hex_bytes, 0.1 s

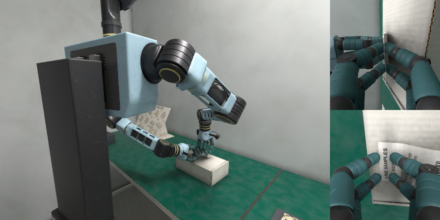R 226 416 896, 7 100 6, -74 9 -67, 13, tips 18 -15 132, 19 14 131, -19 14 131, -19 -14 131. L 162 402 838, 82 35 45, -27 93 -24, 0, tips 19 4 131, 19 -7 131, -19 -4 130, -19 7 130. Base. Camera 1337, 0 19 98, 100 2 0

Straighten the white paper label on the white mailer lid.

80480681F800800800E2F800800800800800800800800800800800800800800800800800800FFF800800800800800800800800800800800800800800800
